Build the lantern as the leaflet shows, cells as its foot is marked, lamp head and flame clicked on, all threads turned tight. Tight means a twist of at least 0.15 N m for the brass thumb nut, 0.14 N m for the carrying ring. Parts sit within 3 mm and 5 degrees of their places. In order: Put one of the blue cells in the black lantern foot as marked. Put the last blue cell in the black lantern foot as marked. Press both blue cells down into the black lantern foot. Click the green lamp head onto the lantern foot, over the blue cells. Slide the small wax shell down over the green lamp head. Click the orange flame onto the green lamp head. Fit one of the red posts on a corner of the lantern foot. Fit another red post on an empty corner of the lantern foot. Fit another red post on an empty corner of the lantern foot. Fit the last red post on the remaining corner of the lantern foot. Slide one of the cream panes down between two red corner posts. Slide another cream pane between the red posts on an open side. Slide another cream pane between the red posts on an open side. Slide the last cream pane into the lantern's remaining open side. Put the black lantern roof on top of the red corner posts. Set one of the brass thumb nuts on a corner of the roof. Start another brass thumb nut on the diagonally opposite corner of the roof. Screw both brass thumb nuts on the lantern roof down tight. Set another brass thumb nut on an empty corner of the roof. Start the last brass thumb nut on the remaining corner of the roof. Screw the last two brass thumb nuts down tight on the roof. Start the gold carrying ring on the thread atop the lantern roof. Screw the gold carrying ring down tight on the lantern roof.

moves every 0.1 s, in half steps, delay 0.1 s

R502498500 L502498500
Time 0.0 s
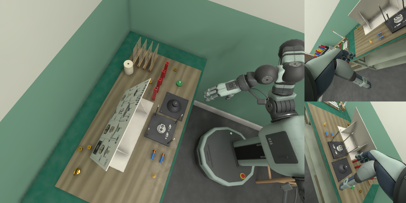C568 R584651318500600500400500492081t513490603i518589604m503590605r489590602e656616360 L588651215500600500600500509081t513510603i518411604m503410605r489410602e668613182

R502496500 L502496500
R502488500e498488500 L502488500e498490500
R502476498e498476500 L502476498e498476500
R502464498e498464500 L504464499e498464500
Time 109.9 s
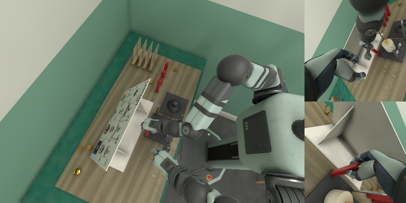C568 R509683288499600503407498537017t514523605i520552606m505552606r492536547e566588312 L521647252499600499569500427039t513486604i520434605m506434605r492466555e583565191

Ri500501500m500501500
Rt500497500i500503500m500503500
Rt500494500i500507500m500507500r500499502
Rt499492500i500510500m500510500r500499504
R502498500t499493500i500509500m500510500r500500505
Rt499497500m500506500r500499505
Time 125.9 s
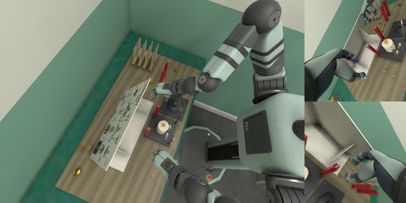C568 R523665329499600500408499540037t512515605i520564606m505565605r492534555e585572353 L521647252499600499569500427039t513486604i520434605m506434605r492466555e583565191

R522522622
R523520618500498500500
R522518613500498500500
R520518605500496500500
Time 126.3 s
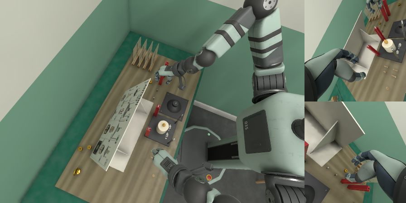C568 R527670354500600499408500538037t512515605i520564606m505565605r492534555e596578374 L521647252500600499569500427039t513486604i520434605m506434605r492466555e583565191

R516520592
R511528560e527540545
R506536530e502534527
R502530509e490520510
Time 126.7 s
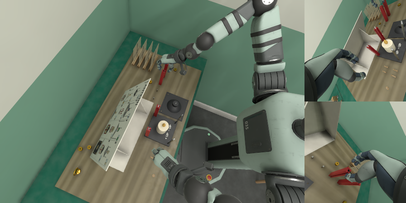C568 R530675370500600499407501537037t512515605i520564606m505565605r492534555e603587384 L521647252499600499569500427039t513486604i520434605m506434605r492466555e583565191

R502518500
R503508497
hold
hold
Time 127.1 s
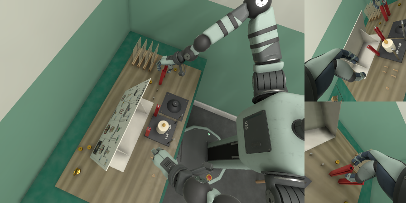C568 R530679370500600499407501537037t512515605i520564606m505565605r492534555e602588385 L521647252499600499569500427039t513486604i520434605m506434605r492466555e583565191

hold
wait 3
R503496497
hold
hold
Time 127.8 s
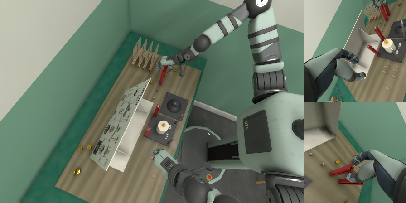C568 R530679370500600499407501537037t512515605i520564606m505565605r492534555e602587385 L521647252499600499569500427039t513486604i520434605m506434605r492466555e583565191

hold
R500510498t500504500i500495500m500496500
R500522498t500506500i500494500m500495500
R500530500i500494500m500495500
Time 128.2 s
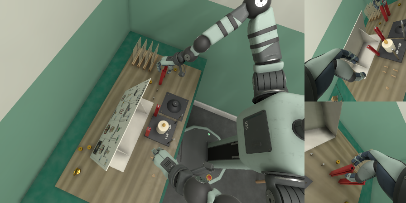C568 R530681370500600499407500537031t512517605i520561606m505562605r492534555e601588385 L521647252499600499569500427039t513486604i520434605m506434605r492466555e583565191

R502530500500498500500t500505500i500493500m500495500
R502524498t500505500i500493500m500495500
R502516498t500505500i500493500m500495500
R502506498t500505500i500493500m500495500
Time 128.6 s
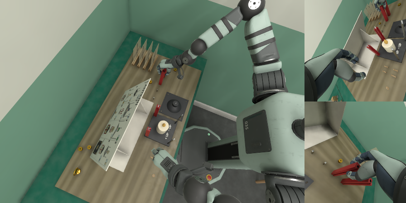C568 R530687370500600499407501536019t513523605i520553606m505556605r492534555e598591385 L521647252499600499569500427039t513486604i520434605m506434605r492466555e583565191

Rt500506500i500493500m500495500
Rt500501500i499499499m500495500
Rm500494500
Rt501508498i499494498m500498499
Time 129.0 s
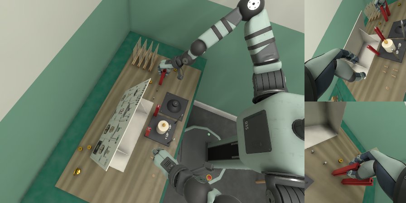C568 R530687370500600499407500536015t512523605i520551606m505551606r492534555e598591385 L521647252499600499569500427039t513486604i520434605m506434605r492466555e583565191

Rt501513496i499491498m500498498r500500498
Rt502517495i499490498m500497497
Rm499495497r500500497
hold
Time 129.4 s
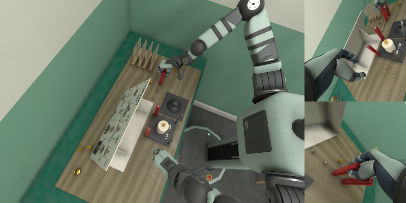C568 R530687370500600499407501536013t512525605i521550606m505552605r492534553e598591385 L521647252499600499569500427039t513486604i520434605m506434605r492466555e583565191

Rr500500498
R502498498
R502486498m500495498r500500498
R502472498
R501450496
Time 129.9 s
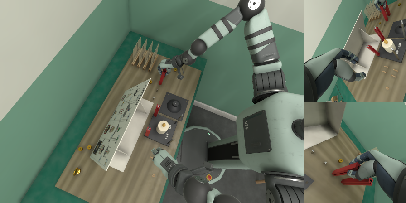C568 R530684370500600499407500536013t512525605i521550607m505552605r492534551e600590385 L521647252500600499569500427039t513486604i520434605m506434605r492466555e583565191

R505436489500496500500r500500498
R507428461500482500500
R508432428500466500500
R510442402500454500500r500501498e512474484
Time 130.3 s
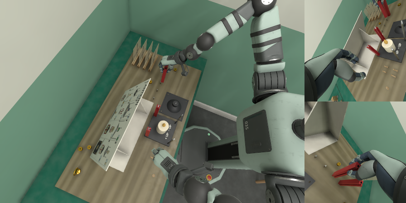C568 R531671362500600499403500524013t512525605i521550607m505552605r492534549e605583383 L521647252499600499569500427039t513486604i520434605m506434605r492466555e583565191

R511450388500448500500e502478482
R512454384500446500500e495476478
R514456384500446500500e492474474
R514456384500446500500r500501500e486476470
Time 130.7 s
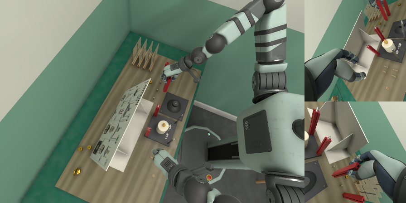C568 R532661339500600500401500486013t512525605i521550607m505552605r492535547e605577378 L521647252499600499569500427039t513486604i520434605m506434605r492466555e583565191

R514456384500446500500
R512454384500446500500
R512454384500446500500
R511456386498448500500
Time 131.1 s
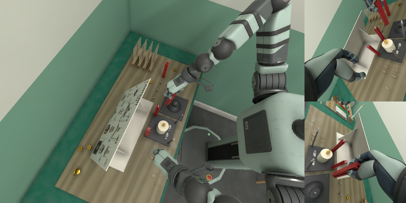C568 R535652315500600501414500450013t512525605i521550607m505552605r492536547e601572370 L521647252499600499569500427039t513486604i520434605m506434605r492466555e583565191

R513456386498448500500
R513456386498446500500
R513456388500446500500
R511458396500452502500
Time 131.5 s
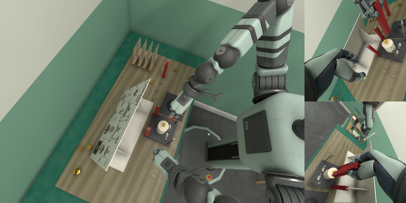C568 R537643292500600501439501421013t512525605i521550607m505552605r492536547e595568359 L521647252499600499569500427039t513486604i520434605m506434605r492466555e583565191

R510464408498458502500
R510476428498466500500
R507488450500474500500i498490496
R504500474
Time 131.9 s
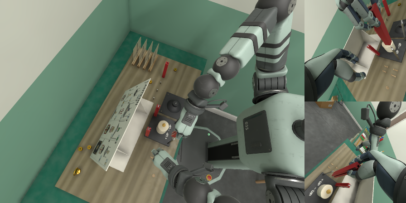C568 R538638276500600501461500408013t512525605i521550606m505552605r492536547e590567350 L521647252499600499569500427039t513486604i520434605m506434605r492466555e583565191

R504506493498496500500
hold
hold
R502500502
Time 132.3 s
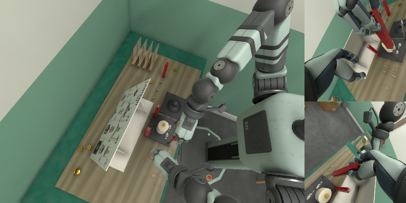C568 R538639275500600500463500407013t511525605i521549606m505552605r492536547e589567350 L521647252499600499569500427039t513486604i520434605m506434605r492466555e583565191

R502500500
hold
Rt504515496i497490497
hold
hold
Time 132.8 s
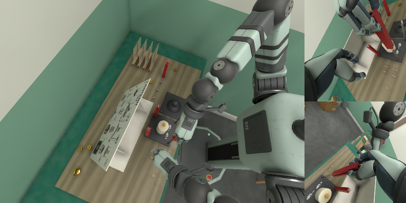C568 R538639274500600500463500407013t512525605i521550606m505552605r492536547e588567350 L521647252499600499569500427039t513486604i520434605m506434605r492466555e583565191

hold
hold
R503500503
hold
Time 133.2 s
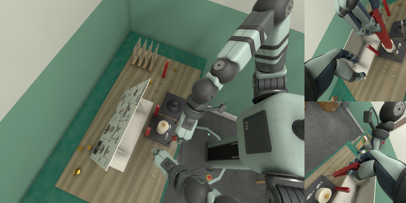C568 R538639275500600500463500407013t512525605i520550607m505551605r492536547e588567350 L521647252499600499569500427039t513486604i520434605m506434605r492466555e583565191

hold
hold
R502500502498504498500
R501500504497508493500
R501502504495508493500
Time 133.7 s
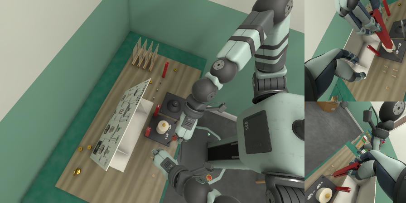C568 R538639275502600499460500408013t512525605i520550607m505551605r492536547e588568350 L521647252499600499569500427039t513486604i520434605m506434605r492466555e583565191

R502500502497504495500
R502500500498502498500
hold
hold
